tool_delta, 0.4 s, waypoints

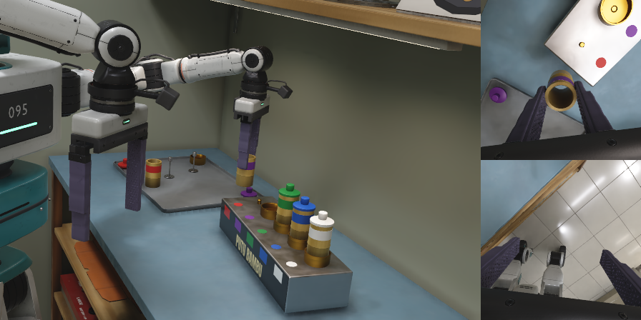R -164 376 879, 0 100 0, -38 0 -92, 128. L 60 465 1515, -1 100 1, -36 0 -93, 43. Base. Camera 637, 3 29 96, 100 -9 0

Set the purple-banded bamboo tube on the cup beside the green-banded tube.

R500500500500500500500 L586583476500500500491 B500500500
